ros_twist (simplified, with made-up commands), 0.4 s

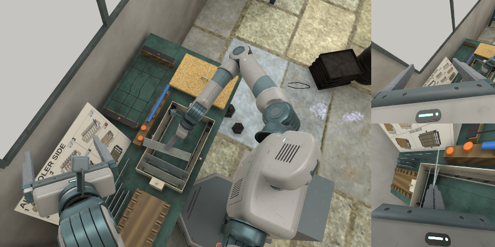R 451 -96 120, 28 58 -76, 10 -81 -58, 1. L 575 198 847, 66 -44 -61, -69 -68 -24, 128. Base. Camera 308 267 1460, 8 -36 -93, -92 -39 7

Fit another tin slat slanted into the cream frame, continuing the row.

right_twist: {linear: {x: -0.041, y: -0.031, z: -0.022}, angular: {x: 0.05, y: 0.04, z: -0.17}}
right_gripper: {position: 0.000}
left_twist: {linear: {x: 0.000, y: -0.001, z: 0.000}, angular: {x: 0.00, y: 0.00, z: 0.00}}
left_gripper: {position: 0.128}
cmd_vel: {linear: {x: 0.000, y: 0.000}, angular: {z: 0.000}}
